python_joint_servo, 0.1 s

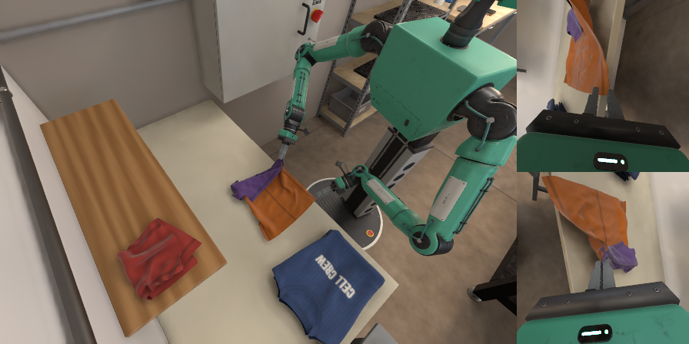R joints 18 56 -59 118 25 -30 -47, 475 -166 890, 54 54 -65, 68 18 71, 3. L joints 24 28 -102 107 -42 -82 23, 362 41 798, 86 -12 -50, -51 -14 -85, 17. Torso joints 780. Base. Camera 905 441 1776, -27 -52 -81, -92 40 5
right.servo_j([0.313, 0.972, -1.036, 2.065, 0.442, -0.531, -0.812])
right.gripper.move(0.003)
left.servo_j([0.427, 0.485, -1.784, 1.875, -0.740, -1.437, 0.409])
left.gripper.move(0.017)
torso.move(0.780)
base.move(0.000, 0.000, 0.000)

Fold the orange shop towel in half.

right.servo_j([0.312, 0.972, -1.035, 2.065, 0.441, -0.531, -0.811])
right.gripper.move(0.001)
left.servo_j([0.415, 0.491, -1.790, 1.898, -0.754, -1.457, 0.401])
